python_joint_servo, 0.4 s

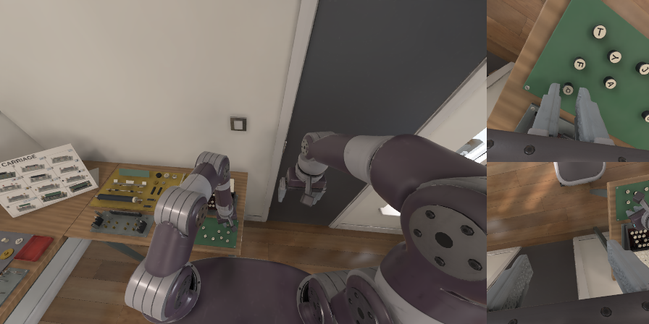R joints -11 -5 7 124 0 55 11, 322 -140 441, 0 0 -100, 0 100 0, 94. L joints -12 57 32 91 3 0 30, 382 121 39, 0 0 -100, -37 93 0, 22. Torso joints 863. Base. Camera 22 6 930, 67 6 -74, 9 -100 0
right.servo_j([-0.188, -0.092, 0.119, 2.161, 0.000, 0.956, 0.188])
right.gripper.move(0.094)
left.servo_j([-0.208, 0.990, 0.562, 1.591, 0.060, -0.007, 0.528])
left.gripper.move(0.022)
torso.move(0.863)
base.move(0.000, 0.000, 0.000)

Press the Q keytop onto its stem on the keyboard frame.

right.servo_j([-0.187, -0.088, 0.109, 2.165, 0.000, 0.957, 0.187])
left.servo_j([-0.214, 0.976, 0.654, 1.501, 0.112, 0.016, 0.552])
torso.move(0.862)
